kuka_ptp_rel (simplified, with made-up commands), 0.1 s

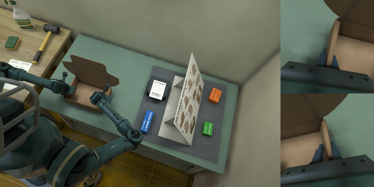R joints 58 26 -85 102 37 -74 66, 477 -42 40, 42 11 -90, 23 -97 -1, 26. L joints 57 47 -90 118 33 -79 91, 420 184 23, 40 9 -91, 22 -98 0, 10. Torso joints 435. Base. Camera 82 -461 1262, 40 18 -90, 51 -86 5

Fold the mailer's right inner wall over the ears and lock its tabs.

R: GRIP(0.0)
L: GRIP(9.3)
